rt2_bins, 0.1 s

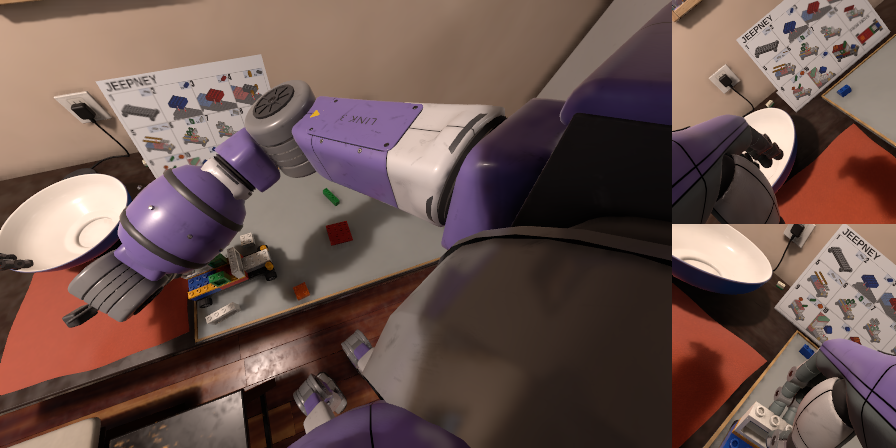R 454 97 110, 1 -1 -100, 97 -26 1, 10, tips 15 34 124, 24 58 125, 7 58 125, -10 43 56. L 515 309 222, 0 0 -100, -87 50 0, 96, tips 15 12 123, 21 -106 124, 4 -106 125, -13 -107 122. Base. Head -41 61. Camera 118 -43 586, 37 -32 -87, -66 -75 0

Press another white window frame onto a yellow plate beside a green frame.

0 128 128 127 128 128 128 255 128 128 128 128 128 128 128 128 128 128 128 128 128 128 128 128 128 128 0 128 128 128 128 128 128 128 128 128 128 128 128 128 128 128 128 128
